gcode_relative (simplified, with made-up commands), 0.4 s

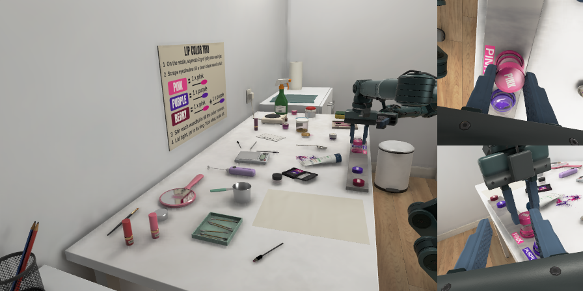R 406 -29 109, 32 95 0, 95 -32 -2, 46. L 462 77 61, 1 0 -100, 100 -5 1, 33. Base. Camera 467 1334 458, 41 -85 -32, -91 -42 -5

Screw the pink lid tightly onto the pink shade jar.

T2 G91 G1 X-0.3 Y-0.2 Z-5.4 A0.0 B0.0 C0.0 S0.0
